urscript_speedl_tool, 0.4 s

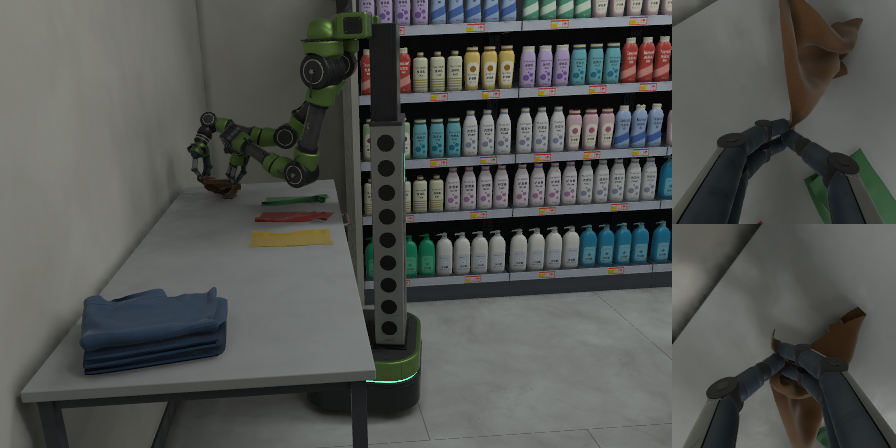R -601 546 2529, 0 100 0, 60 0 80, 0, tips 0 -8 144, 12 2 146, -12 3 146. L -442 548 2412, -30 93 23, 60 0 80, 0, tips 0 6 144, 12 -3 146, -12 -3 147. Base. Camera 1452, -1 30 95, 100 4 0

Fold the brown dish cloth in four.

speedl(in_tool([0.000, -0.002, -0.045, 0.00, 0.00, 0.00]), a=5) # right
rq_move(255) # right
set_thumb([0.000, 0.000, 0.000]) # right
set_index([0.000, 0.000, 0.000]) # right
set_middle([0.000, 0.000, 0.000]) # right
speedl(in_tool([0.016, 0.001, -0.041, 0.00, 0.00, 0.00]), a=5) # left
rq_move(255) # left
set_thumb([0.000, 0.000, 0.000]) # left
set_index([0.000, 0.000, 0.000]) # left
set_middle([0.000, 0.000, 0.000]) # left
set_base([0.000, 0.000, 0.000])
